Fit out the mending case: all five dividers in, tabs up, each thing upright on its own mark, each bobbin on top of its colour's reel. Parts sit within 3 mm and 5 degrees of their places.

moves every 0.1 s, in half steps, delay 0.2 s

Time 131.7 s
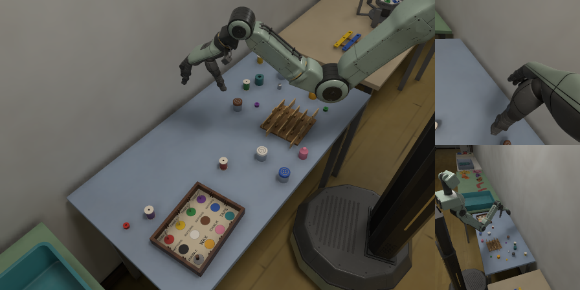C550 R483687476500600500406500534115t519487648i527625649m505626650r484626645e584677459

hold
R498500501
R497500502 B498500500
R495500503 B497500500
R492498502 B495500500
R489498504 B494500500
R487500505 B492500500
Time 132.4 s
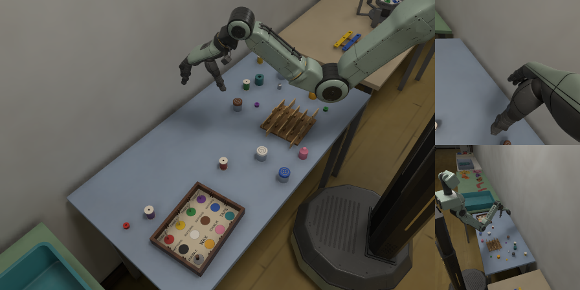C550 R482687476500600500406500534115t519487648i527625649m505626650r484626645e584677459

R483500507 B491500500
R480498509 B489500500
R479498507 B488500500
R477500508 B488500500
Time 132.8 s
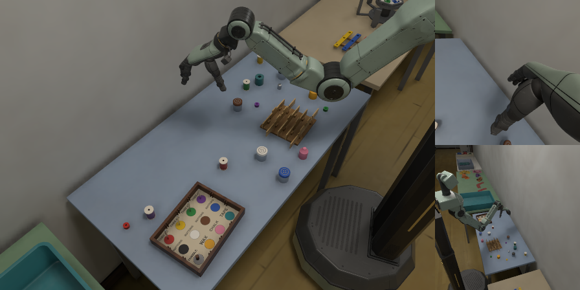C550 R482687476500600500406500534115t519487648i527625649m505626650r484626645e585675458

R475500509 B487500500
R472500511 B485500500
R472500511 B485500500
R474498510 B485500500
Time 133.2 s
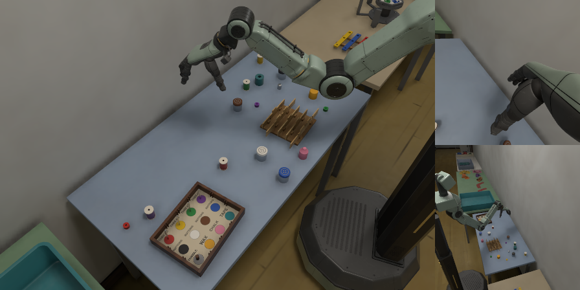C550 R482688476500600500406500534115t519487648i527625649m505626650r484626645e586671458

R472498511 B484500499
R467500511 B483500499
R470500512 B484500500
R470498512 B484500500
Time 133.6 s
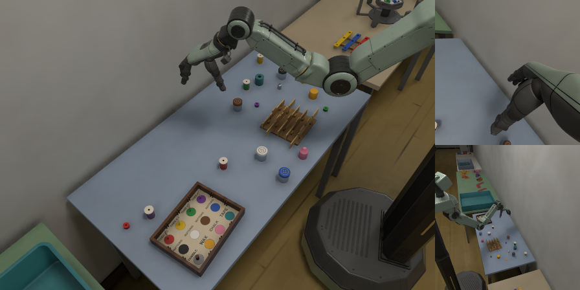C550 R482688476500600500406501534115t519487648i527625649m505626650r484626645e588667457

R470500512 B484500500
R470500512 B484500500
R474500510 B485500500
R474498510 B485500500
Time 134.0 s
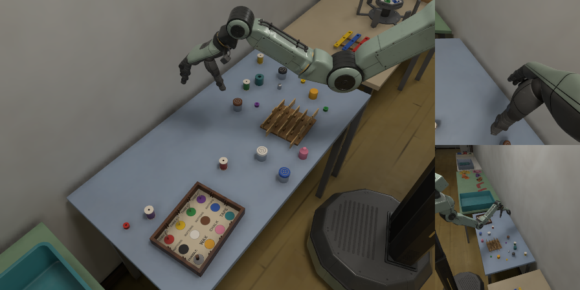C550 R482688477501600500406501535115t519487648i527625649m505626650r484626645e590662456

R475500509 B486500500
R477500508 B487500500
R479500507 B489500500
R479498507 B490500500
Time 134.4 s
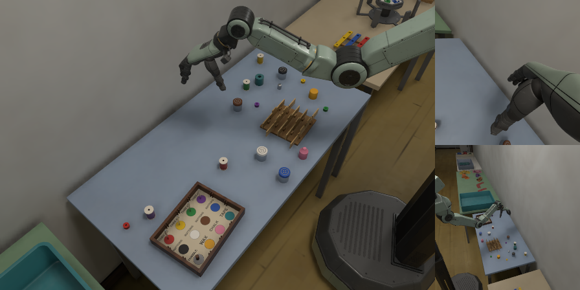C550 R483687476500600500406500535115t519487648i527625649m505626650r484626645e592658455

R482500505 B491500500
R485500506 B492500500
R489500504 B493500500
R492500502 B495500500
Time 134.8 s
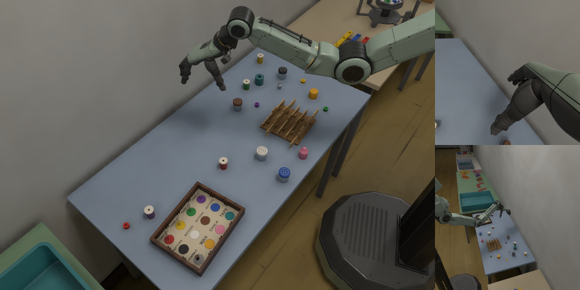C550 R482687476500600500406500535115t519487648i527625649m505626650r484626645e593654454

R494500501 B497500500
R497500502
hold
R503500501 B500500501
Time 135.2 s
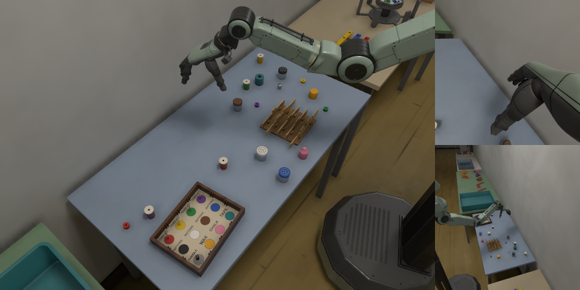C550 R483687476500600500406500535115t519487648i527625649m505626650r484626645e594653454

R505500502 B500500502
R504500503 B501500504
R503500505 B501500505
R502500508500502500500 B501500506
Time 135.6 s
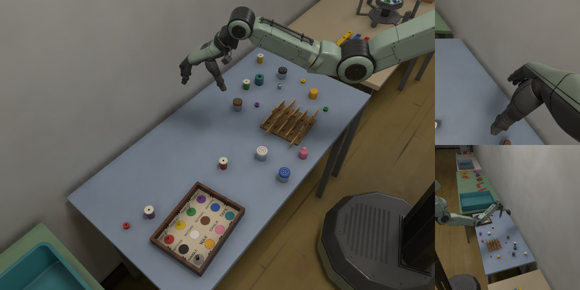C550 R483687476500600500406500534115t519487648i527625649m505626650r484626645e594653454

R505500513 B501500507
R509498516500502500500 B502500508
R510500517500504500500 B502500509
R510500522 B502500511
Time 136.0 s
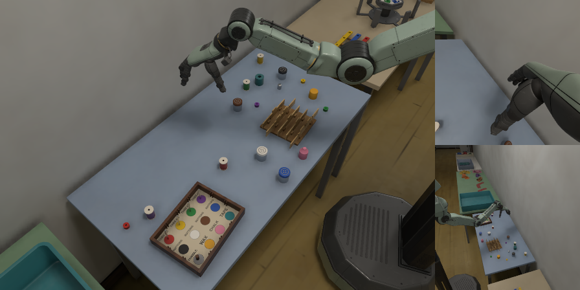C550 R482687474500600500406500533115t519487648i527625649m505626650r484626645e594654453

R509502525500504500500 B502500512
R511500528500504500500 B503500512
R513500532500504500500 B503500513
R513500536500504500500 B503500515
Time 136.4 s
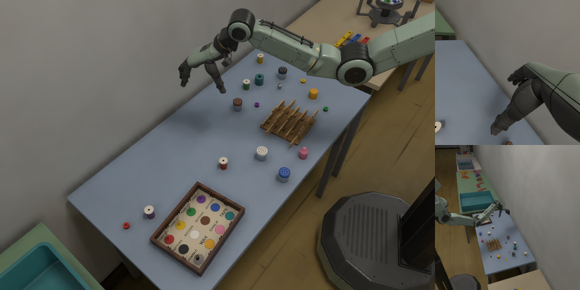C550 R482687472500600500406500533115t519487648i527625649m505626650r484626645e593655452

R516500537500506500500 B503500516
R517500539500506500500 B503500516
R517500543502506499500 B504500517
R516500546502506499500 B504500518
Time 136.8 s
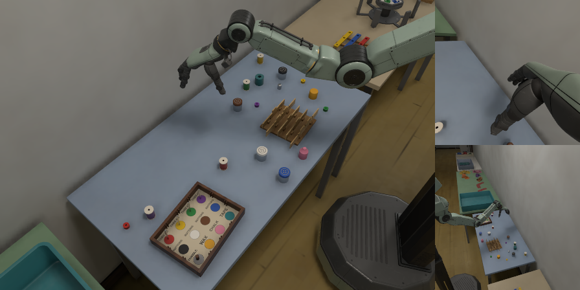C550 R482687471499600500405500532115t519487648i527625649m505626650r484626645e593657451

R517500548500508500500 B504500519
R518500549500508500500 B504500519
R519500551500506500500 B504500520
R521500555499508498500 B504500521
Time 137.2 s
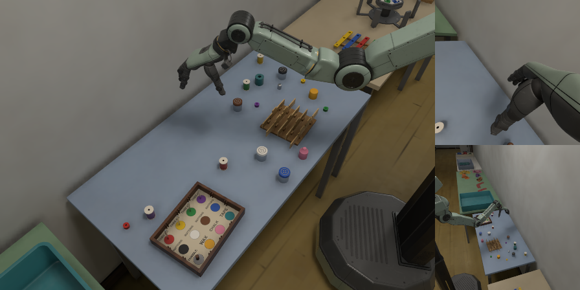C550 R482687470499600500405500532115t519487648i527625649m505626650r484626645e592658450

R522500556499508498500 B504500522
R520498557500508500500 B505500522
R521500559502508499500 B505500522
R522500561502510499500 B505500523
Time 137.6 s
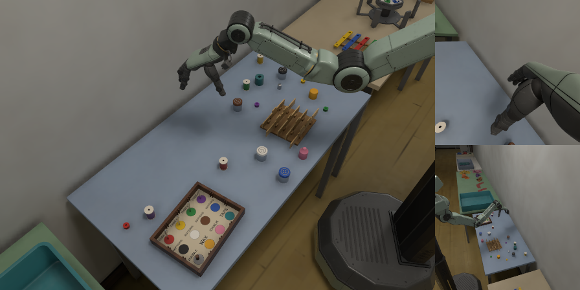C550 R482687469500600499405500531115t519487648i527625649m505626650r484626645e591660450

R523500563500510500500 B504500524
R523500563500508500500 B505500524
R525500566500510500500 B505500524
R524500569500510500500 B505500524
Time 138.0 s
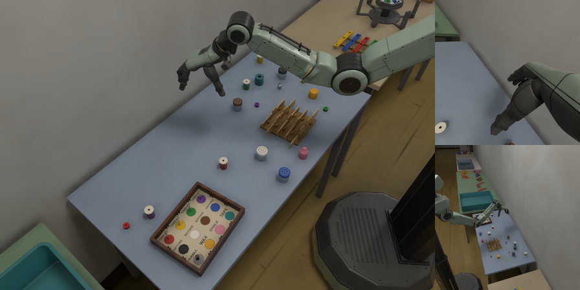C550 R482687469500600500405500531115t519487648i527625649m505626650r484626645e590661448

R523500567500510500500 B505500524
R523500567502510499500 B505500524
R524500569502510499500 B505500525
R525500566500510500500 B505500525
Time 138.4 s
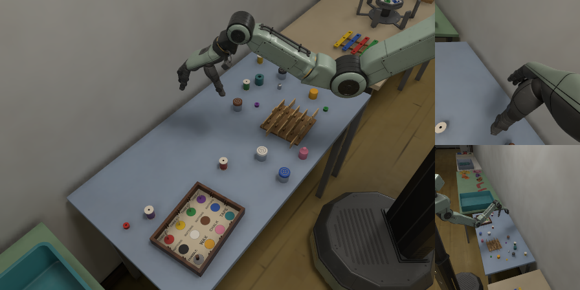C550 R482687469500600500405500531115t519487648i527625649m505626650r484626645e590663448

R525500566500510500500 B505500525
R524500569500510500500 B505500525
R524500572500510500500 B505500524
R524500572502510499500 B505500524
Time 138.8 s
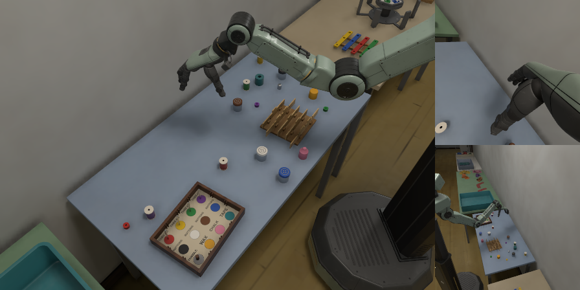C550 R482687469500600500405500531115t519487648i527625649m505626650r484626645e589664447

R524500569502510499500 B505500524
R525500566500510500500 B505500524
R524500564500508500500 B505500523
R522500565500508500500 B505500522
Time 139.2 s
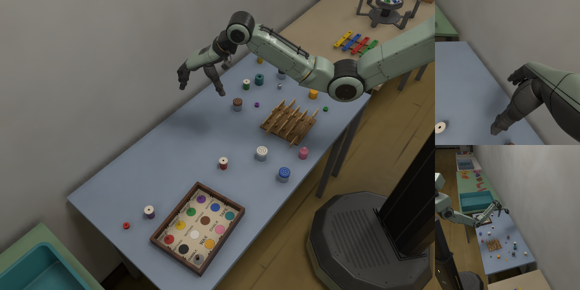C550 R482687469500600500405500532115t519487648i527625649m505626650r484626645e588665446

R522500565500510500500 B505500522
R522500565502510499500 B504500522
R522498561502508499500 B504500521
R521498559500508500500 B504500520
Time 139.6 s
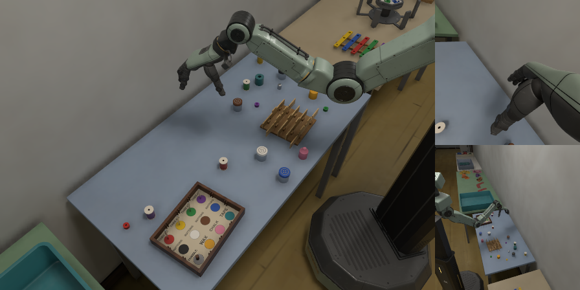C550 R482687470500600500405500531115t519487648i527625649m505626650r484626645e588666445

R521500559500510500500 B504500520
R520500557500508500500 B504500519
R519500556500508500500 B504500518
R518500554500508500500 B504500518
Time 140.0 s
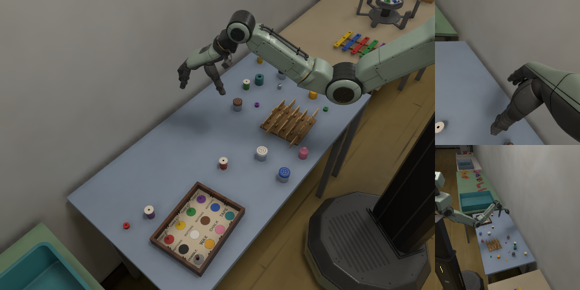C550 R482687471500600500405500532115t519487648i527625649m505626650r484626645e587666445

R518500549502508499500 B504500517
R517500548502508499500 B503500516
R516500546500506500500 B503500514
R516500546500506500500 B503500513
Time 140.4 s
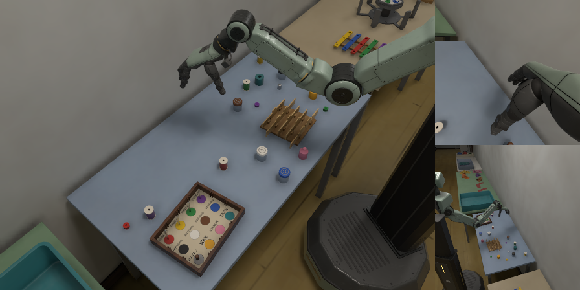C550 R482687472500600500405500533115t519487648i527625649m505626650r484626645e587667444

R516500541500506500500 B503500513
R514500538500506500500 B502500512
R511500533500506500500 B502500511
R511500533 B502500509
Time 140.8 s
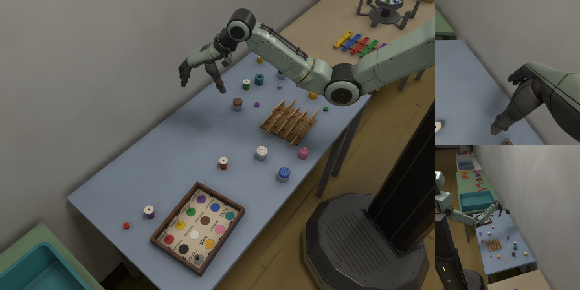C550 R482687473500600500406500533115t519487648i527625649m505626650r484626645e587667444

R510500531502504499500 B502500508
R508500527502504499500 B501500507
R508498523500504500500 B501500507
R508498518 B501500505
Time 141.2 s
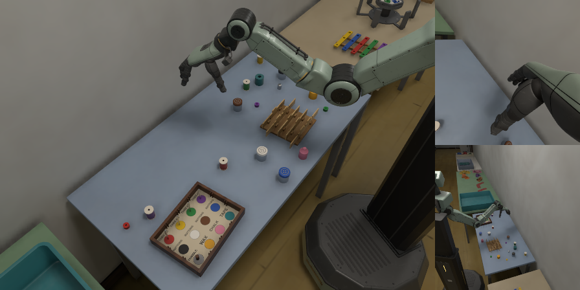C550 R483687475500600500406500534115t519487648i527625649m505626650r484626645e586667444

R506500515500502500500 B501500504
R505500513500502500500 B501500503
R504500511500502500500
R503500510500502500500
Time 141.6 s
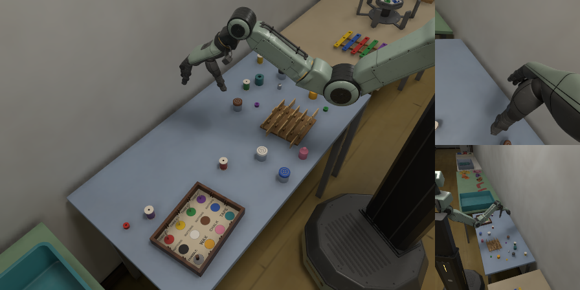C550 R483687476500600500406500534115t519487648i527625649m505626650r484626645e586667445

R502500508
R501500506
hold
hold
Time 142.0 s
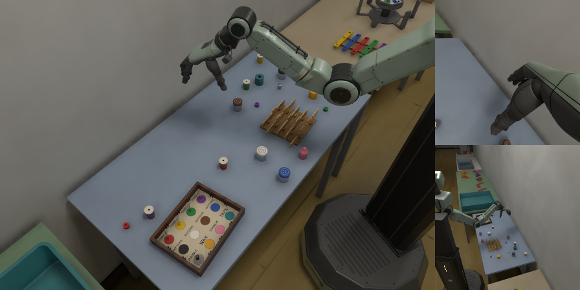C550 R483687478500600500406500535115t519487648i527625649m505626650r484626645e587667445

hold
hold
Ri501500500r500494501
Ri502500500m501500500r500468498
Ri503500500m502500500r501430472
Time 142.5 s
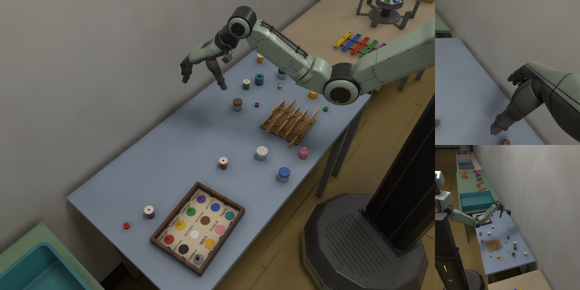C550 R483687478500600500406500535115t519487648i527625649m505626650r484625646e587667445

Rm503500500r503431442
Rr506461442
Rr503490465
hold
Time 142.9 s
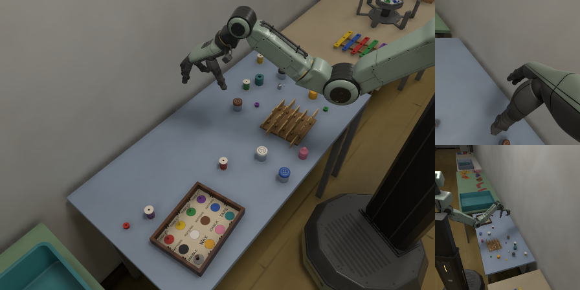C550 R483687478500600500406500535115t519487647i530625649m508626650r487549588e587667445

Rr500500494
R505502502t500503501i500495501m500497500
R519510505500502500500t500506501i500491501m500494500
R533518509500504500500t500509501i500489500m500491500
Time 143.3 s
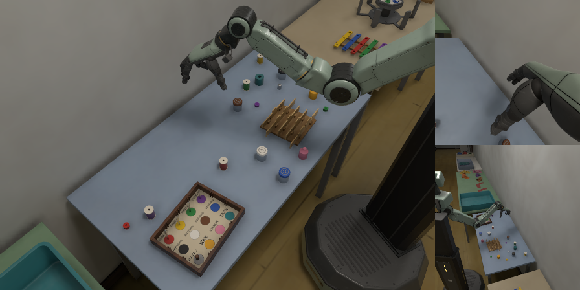C550 R484688478500600500406500535115t519487648i530624649m508625650r487548581e587667445

R538520511500504500500t500510500i500490500m500490500
R541522512500504500500t500510500i500490500m500489500
R541522512500504500500t500510500i500490500m500489500
R540522510500504500500t500511500i500489500m500489500
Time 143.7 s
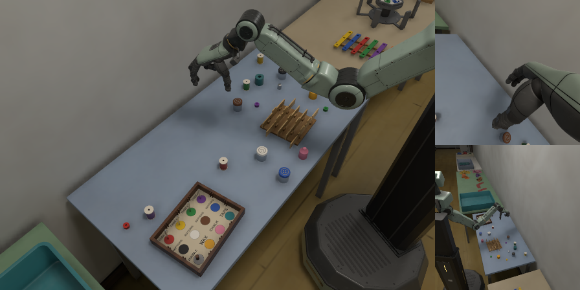C550 R492692480500600500407500538093t520500649i530610650m508613650r487549580e593672445

R540522510499504498500t500511500i500489500m500489500
R541522512499504498500t500511500i500489500m500489500
R539522513500504500500t500511500i500489500m500489500
R541524512500504500500t500510500i500489500m500489500
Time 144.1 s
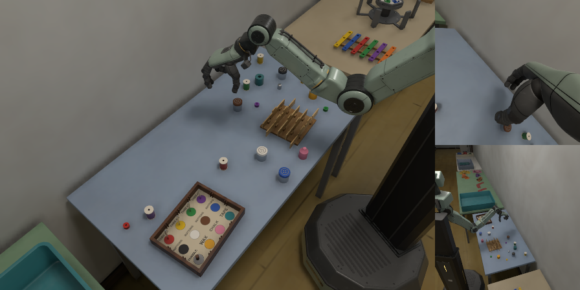C550 R500697483500600500409500541066t520513649i530596650m508599650r487549580e601678444

R541524512502504499500t500509500i500489500m500489500
R538522511502504499500t500509500i500489500m500489500
R540522510499506498500t500510500i500489500m500489500
R541522512t500510500i500494500m500489500
